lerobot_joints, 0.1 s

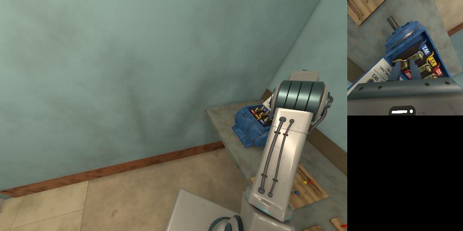R joints -2 46 -26 70 20 68 149, 671 -133 205, 0 -1 -100, -11 99 -1, 22. Torso joints 545. Base. Camera -2 181 749, 64 26 -73, 38 -92 0
{"j1.pos": -2.2, "j2.pos": 46.0, "j3.pos": -26.0, "j4.pos": 70.4, "j5.pos": 19.6, "j6.pos": 67.7, "j7.pos": 149.3, "grip.pos": 20, "t1.pos": 545.2, "forward.pos": 0.0, "left.pos": 0.0, "turn_left.pos": 0.0}

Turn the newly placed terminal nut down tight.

{"j1.pos": -1.1, "j2.pos": 45.5, "j3.pos": -23.8, "j4.pos": 70.6, "j5.pos": 17.9, "j6.pos": 67.2, "j7.pos": 140.3, "grip.pos": 26, "t1.pos": 545.2, "forward.pos": 0.0, "left.pos": 0.0, "turn_left.pos": 0.0}
